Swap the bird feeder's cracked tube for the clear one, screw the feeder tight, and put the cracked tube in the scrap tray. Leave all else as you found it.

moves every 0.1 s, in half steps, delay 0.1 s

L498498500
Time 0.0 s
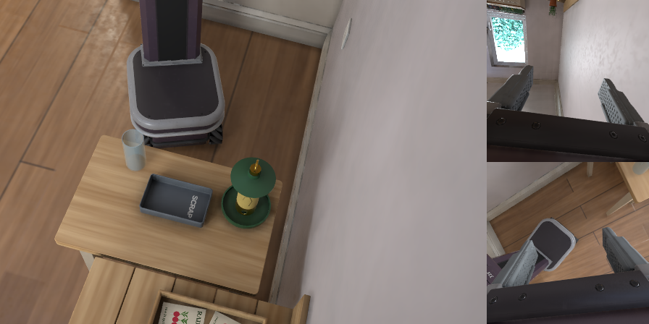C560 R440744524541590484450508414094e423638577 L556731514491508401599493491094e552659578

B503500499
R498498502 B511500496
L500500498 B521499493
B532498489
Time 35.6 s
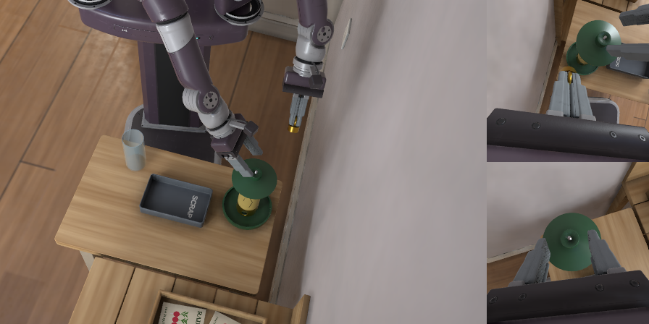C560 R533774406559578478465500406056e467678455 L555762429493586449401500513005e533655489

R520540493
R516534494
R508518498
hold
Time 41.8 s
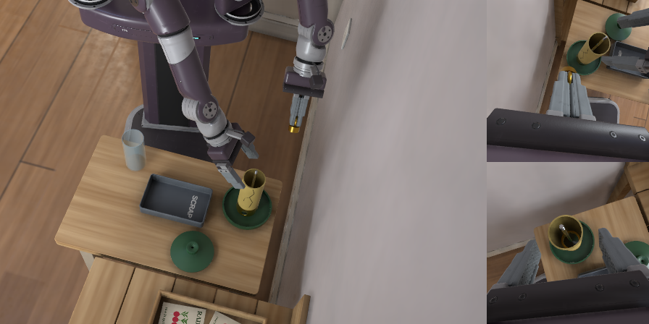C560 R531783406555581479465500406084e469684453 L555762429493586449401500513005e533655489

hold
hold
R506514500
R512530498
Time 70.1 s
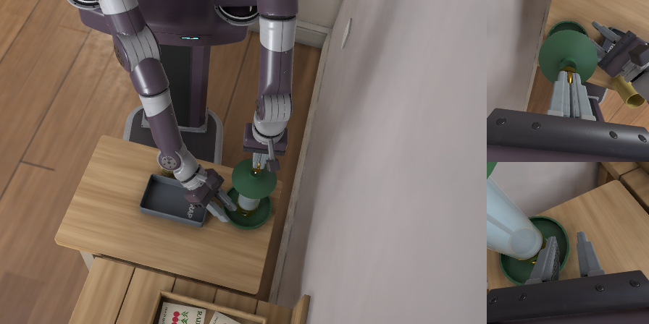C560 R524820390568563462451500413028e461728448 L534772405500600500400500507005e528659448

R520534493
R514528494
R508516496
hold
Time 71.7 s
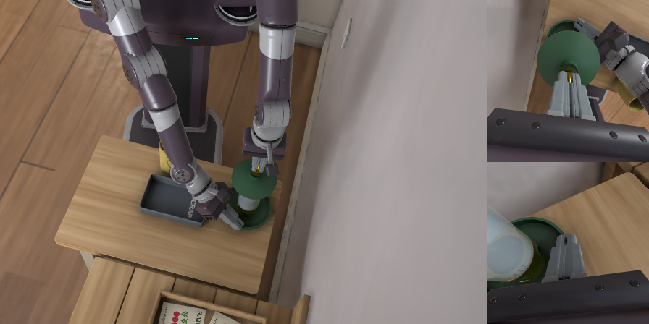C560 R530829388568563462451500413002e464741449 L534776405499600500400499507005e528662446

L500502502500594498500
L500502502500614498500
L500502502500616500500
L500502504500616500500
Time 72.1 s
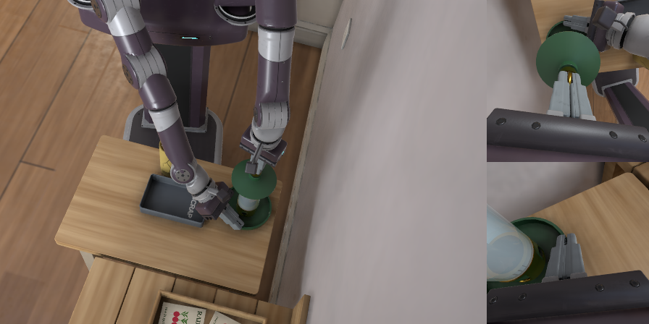C560 R530829388568563462451500413002e464742449 L534777405500600501422500562005e528662445

L500502504500618498500
L500502504500618498500
L500502504500616498500
L500502504500616498500
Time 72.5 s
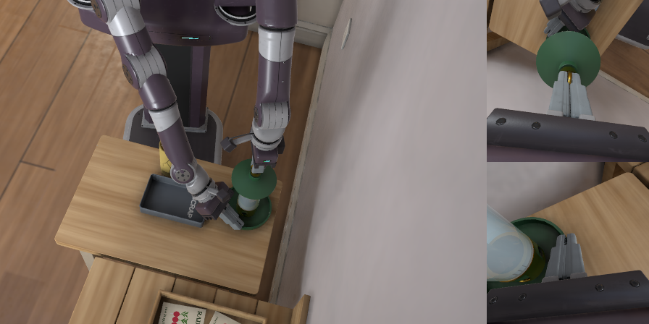C560 R530829388568563462451500413002e464742449 L534777405500600500500500600005e528662445

L500502504500618498500
L500502504500618498500
L500502504498618498500
L500502504498616498500
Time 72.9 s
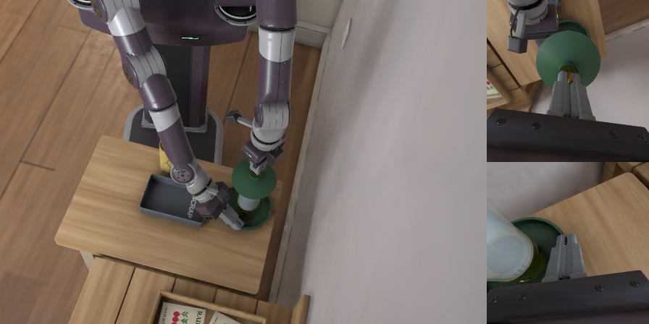C560 R530829388568563462451500413002e464742449 L534777405499600501578500563005e528662445

L500502504498616498500
L500502504498618498500
L500502502498618498500
L500502502498618498500
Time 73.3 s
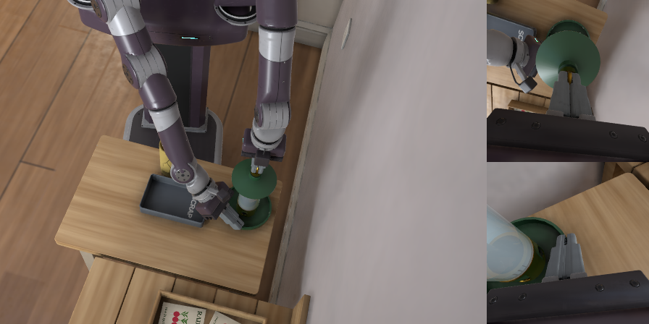C560 R530829388568563462451500413002e464741449 L534777405499600501598501479005e528662445

L500502504498618498500
L500502504498618498500
L500502502500616498500
L500502502500618498500
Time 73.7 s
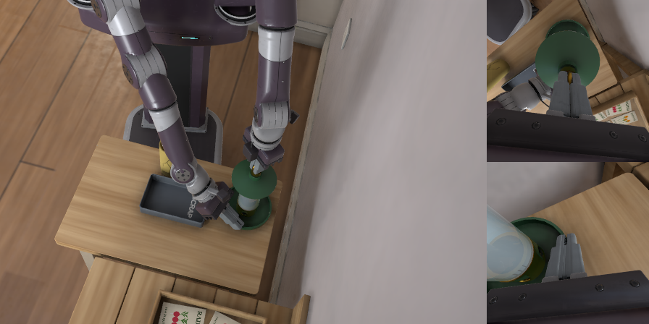C560 R530829388568563462451500413002e464741449 L534777405500600500545500411005e528662446

L500502504500616498500
L502502504500618498500
L502502504500618498500
L502502504498616498500
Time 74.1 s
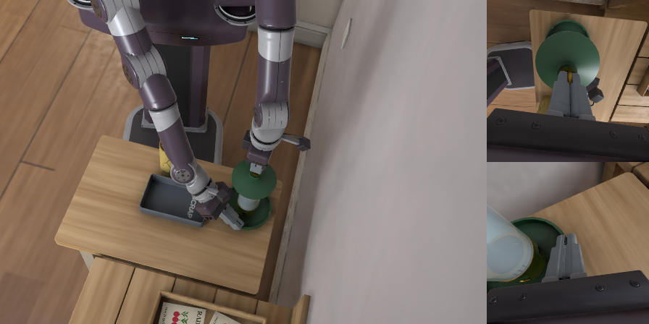C560 R530829388568563462451500413002e464742449 L534777405500600501457500410005e528663445

L500502502498610498500
L500502502500568498500
hold
hold
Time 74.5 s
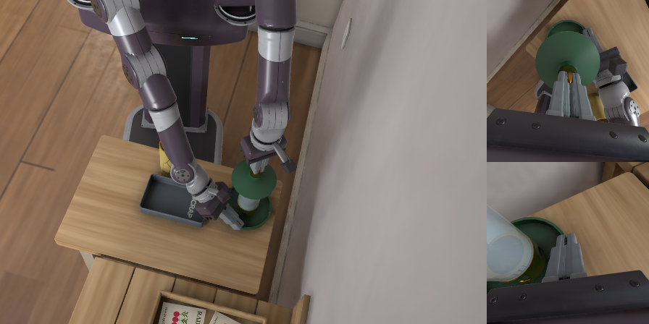C560 R530829388568563462451500413002e464742449 L534777405500600501408500461005e528663445

R498498502500500500500
hold
L502502502498500500538
hold
L500500502
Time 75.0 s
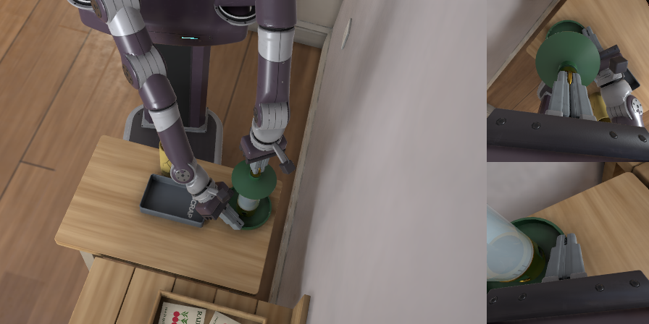C560 R530829388568563462451500413002e464742449 L534777405500600501407500462019e528663445

hold
L496496504500492498500
L498498502500452500500
L498498502500408500500
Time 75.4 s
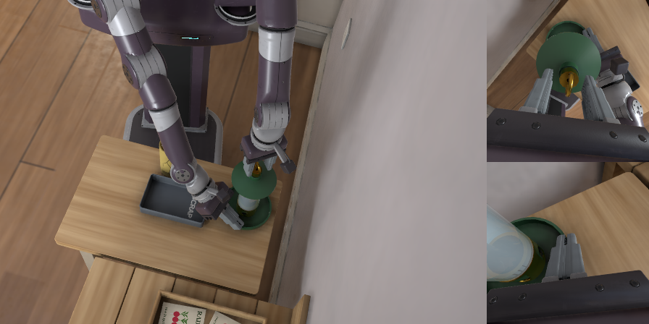C560 R530829388568563462451500413002e464742448 L534777405500600500408500460043e528663446

L498498502500388500500
L498496502500382500500
L498496502500384502500
L498498502498384502500
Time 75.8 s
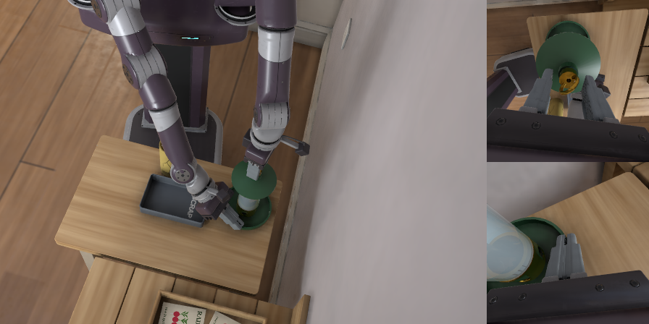C560 R530829388568563462451500413002e464741448 L534777405500600501464501407043e528663446

L500498502500384500500
L498498502500384500500
L498498502500384500500
L498498502500384502500
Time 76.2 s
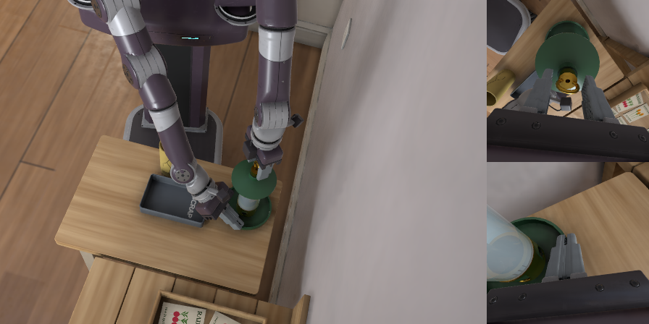C560 R530829388568563462451500413002e464741448 L534777405500600500560500420043e528663446

L498498502500384502500
L498498502500384500500
L498496502500386500500
L498496502500382502500
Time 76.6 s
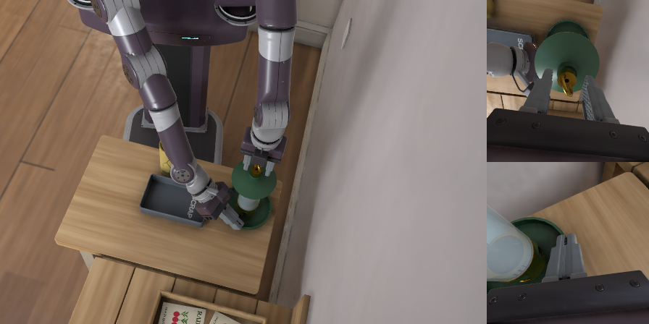C560 R530829388568563462451500413002e464741448 L534777405500600500599500485043e528663446

L498498502500384502500
L498498502500384500500
L498498502500384500500
L498498502498384500500
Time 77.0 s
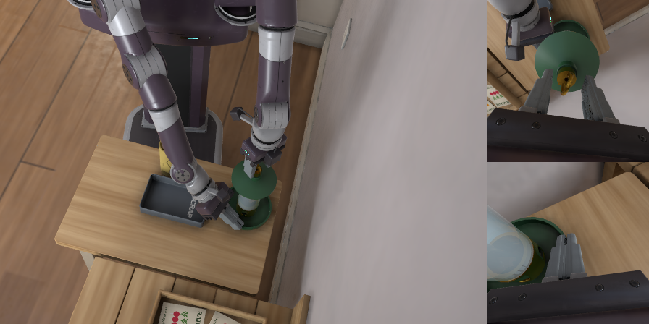C560 R530829388568563462451500413002e464741448 L534777405500600501573499569043e528663446

L498498500498384500500
L498498500500382502500
L498498502500384502500
L498498504498386500500
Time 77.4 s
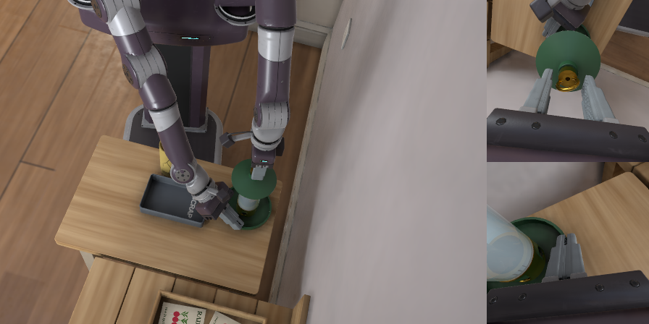C560 R530829388568563462451500413002e464741449 L534777405500600501491499600043e528663446

L498498502498384500500
L498498502500386500500
L498498502500384502500
L498498502500392500460
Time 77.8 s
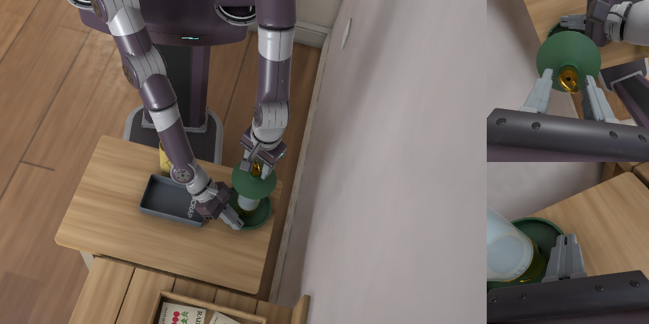C560 R530829388568563462451500413002e464741448 L534777405500600500417500556043e528663446

L500496502500434500460
L498496502500480500460
hold
L500498502498508500500
